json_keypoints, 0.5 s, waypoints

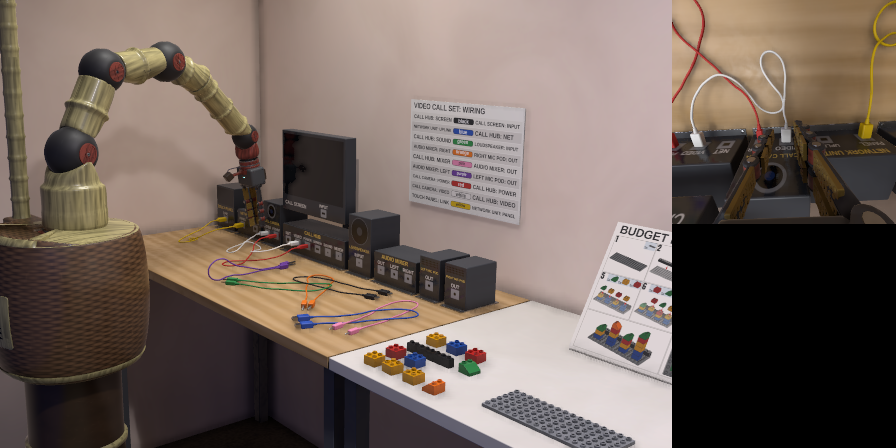R 738 176 887, 16 -1 -99, 9 100 1, 32. Base. Camera -859 -1937 1451, 66 72 -21, 74 -68 0
{"arm": {"points": [719.2, 177.0, 1005.4, 735.5, 150.1, 886.8, 740.3, 201.6, 887.1]}, "base": [0.0, 0.0, 0.000]}

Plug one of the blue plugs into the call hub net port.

{"arm": {"points": [667.0, 94.0, 1064.5, 669.3, 63.0, 945.7, 697.2, 106.5, 946.2]}, "base": [0.2, 0.4, 0.000]}
